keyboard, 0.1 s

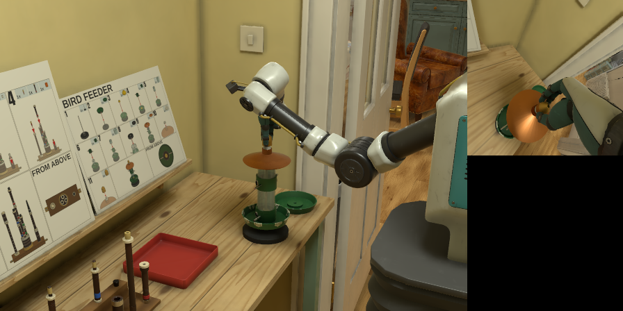R 90 568 1587, 0 100 0, 12 0 99, 19, tips 16 29 124, 24 62 125, 6 64 125, -10 40 62, -21 39 56. Base. Camera 1623, 0 36 93, 100 0 0

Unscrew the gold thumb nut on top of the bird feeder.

> q12 x15 ring 0 0 -2 little -1 -1 -1
